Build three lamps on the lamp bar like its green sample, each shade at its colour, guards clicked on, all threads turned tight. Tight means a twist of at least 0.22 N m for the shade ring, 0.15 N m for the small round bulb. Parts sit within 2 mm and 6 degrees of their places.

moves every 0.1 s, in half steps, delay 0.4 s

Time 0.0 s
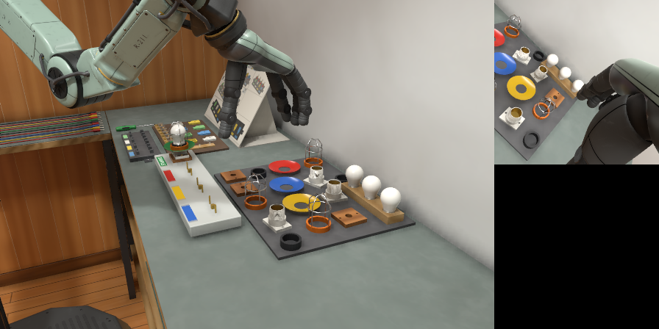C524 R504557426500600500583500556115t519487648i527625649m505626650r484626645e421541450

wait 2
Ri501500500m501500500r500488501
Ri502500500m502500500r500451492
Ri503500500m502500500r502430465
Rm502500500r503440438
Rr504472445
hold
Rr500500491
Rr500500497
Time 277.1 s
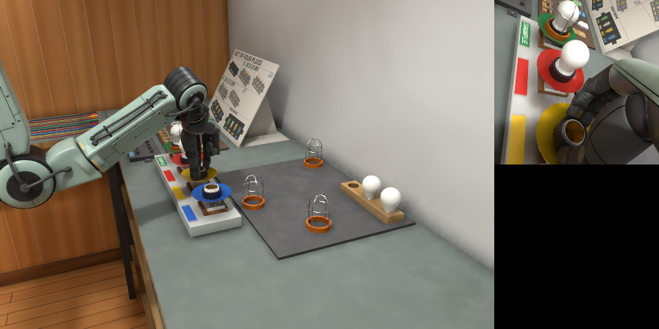C524 R467607492499600499528501596037t519529648i531585650m508584650r487548575e391581426

R498500502500564500500r500501497
R500500502500564498500
R500498502500564498500
R500498502500564500500t503512498r500502499
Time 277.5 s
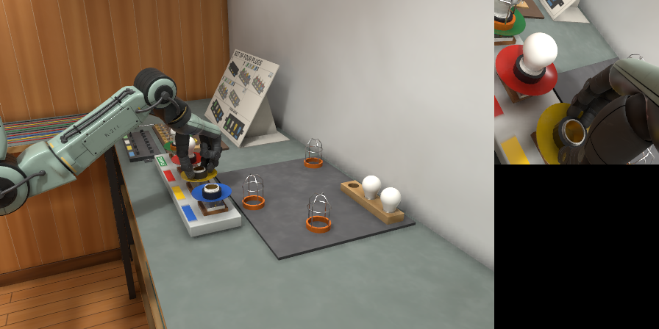C524 R467607493500600500572500570036t519529648i531585649m508584650r487549571e383582422

R500500502500566500500
R500500502500568500500
R500498502498572500500t501508499i499497500m500496499
R500498504498574500500t500502500i500499500m500499500r500499500
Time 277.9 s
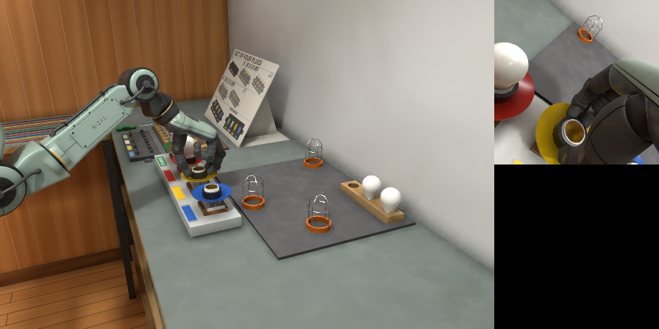C524 R467607493500600500597500523036t519529648i531585649m508583650r487551568e384582423

R502496504498556500500t500499500i500501500m500501500
R502496502498496500500t500499500
R500496498500442500500t501499500i500501500m500501500
R498496496500424500500i500502500m500501500
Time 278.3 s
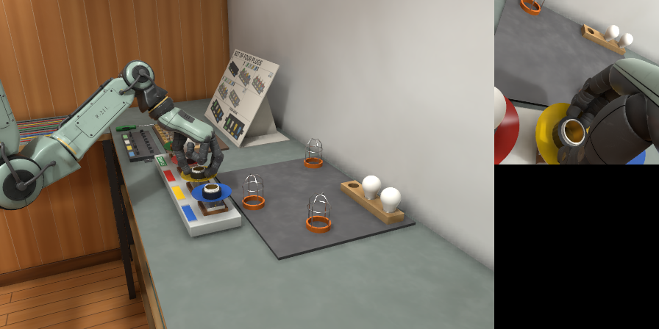C524 R467607493500600500597500477037t519528648i531585650m508584650r487552568e390581432

R500496498500426498500t500497500i500504500m500503500
R500500500502430498500i500503500
R500500500502432500500m500503500r500499503
R500500500502434500500r500499506
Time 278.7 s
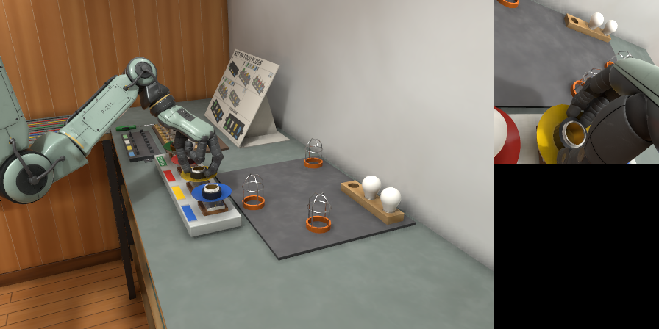C524 R467607493499600500599501489040t519526649i531586650m508585650r487551568e387582427

R500498498502436500500t500499500r500499506
R502498498502438500500r500499507
R502500500502436498500m501501500r500499506
R502502500500436500500
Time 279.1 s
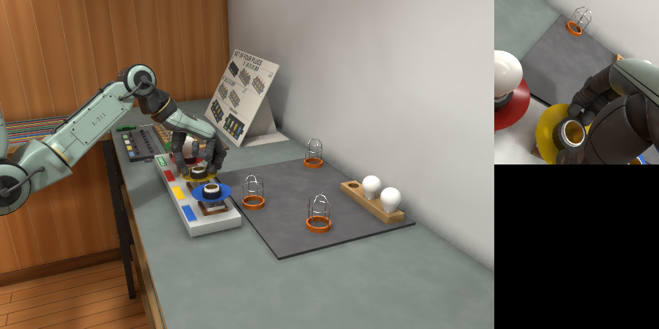C524 R467607493500600500589501546046t519524649i531589650m508589650r487550571e383582422

R502500500500436500500
R502498500500432500500r500500501
R500500498500428502500t500503500i500498500m500497500
R500502498500426502500t500505500i500495500m500495500
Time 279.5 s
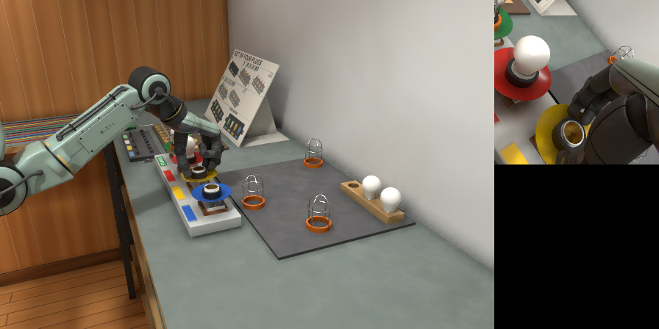C524 R467607493500600500561500579047t519523649i531589650m508590650r487549578e386582424

R502502500500434502500m500495500
R502502500500454502500t500504500i500496500m500495500
R500500500498476502500t501501500i499500500m500499500
R498500498498502500500t501506499i499498500m500498499r500500498
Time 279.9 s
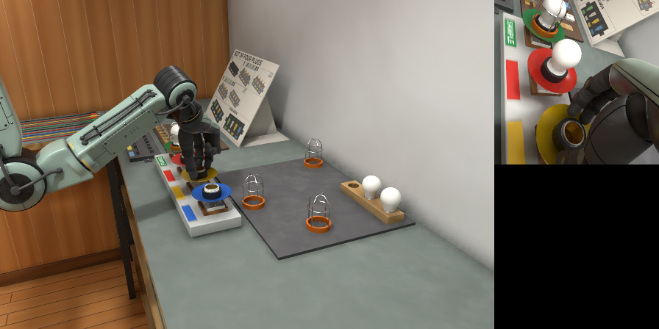C524 R467607492501600500513500599045t519524649i531588650m509588650r487549579e397581429

R498502498500528500500t501511498i499495499m500496498r500500496
R498502500500554500500
R498502500500574500500t501512497i499493498m499493498r500500497
R498500500500578500500i499493499r500500497
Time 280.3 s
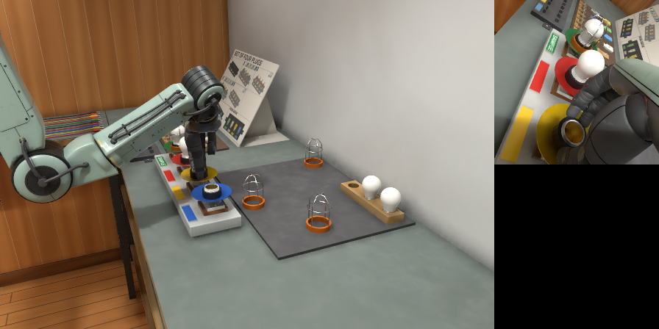C524 R467607493500600500484500599039t520527649i531586650m508585650r487549579e403580431

R498500500500572500500t502512498r500500497
R500500502500568498500r500500497
R500500502500566498500r500501497
R498500500500564498500
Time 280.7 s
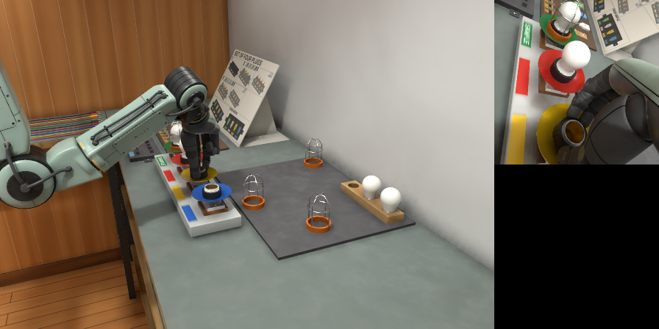C524 R467607492500600500528500596036t519529648i531585650m508584649r487549575e391581426

R498500500500562500500m500495499r500501497
R500500502500562500500
R500500502500564498500t501510498i500495499r500501498
R500500502500564498500m500496499r499501498
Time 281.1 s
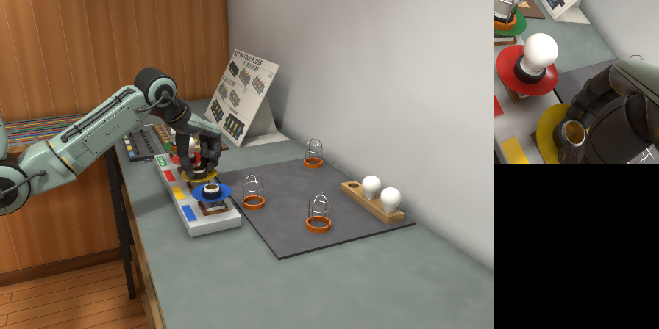C524 R467607493500600500571500570036t519529649i531584650m508583649r487549571e383582422

R500500502500564500500t501509498r499501499
R500502502500568500500i499496499
R500500502498572500500t501506499i499497499m500497499
R500498502498574502500t501502500i500499500m500499500
